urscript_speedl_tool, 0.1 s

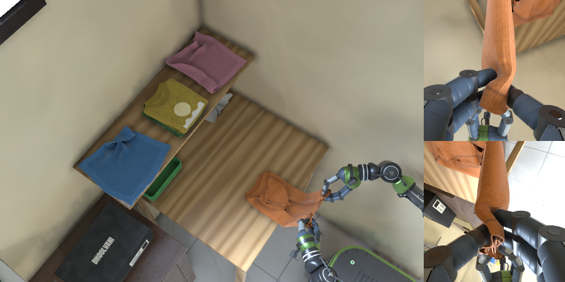R 360 1539 523, -68 63 -37, 72 48 -50, 0, tips 0 -5 146, 12 7 147, -12 7 147. L 287 1540 421, 19 57 80, -71 -48 51, 0, tips 0 7 146, 12 -6 147, -12 -6 147. Base. Camera 2493, -4 90 44, 100 4 0

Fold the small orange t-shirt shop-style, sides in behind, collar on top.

speedl(in_tool([0.009, -0.062, 0.013, -0.23, 0.01, 0.23]), a=5) # right
rq_move(255) # right
set_thumb([0.000, 0.000, 0.000]) # right
set_index([0.000, 0.000, 0.000]) # right
set_middle([0.000, 0.000, 0.000]) # right
speedl(in_tool([0.006, 0.059, 0.009, 0.18, 0.00, -0.20]), a=5) # left
rq_move(255) # left
set_thumb([0.000, 0.000, 0.000]) # left
set_index([0.000, 0.000, 0.000]) # left
set_middle([0.000, 0.000, 0.000]) # left
set_base([0.000, 0.000, 0.00])
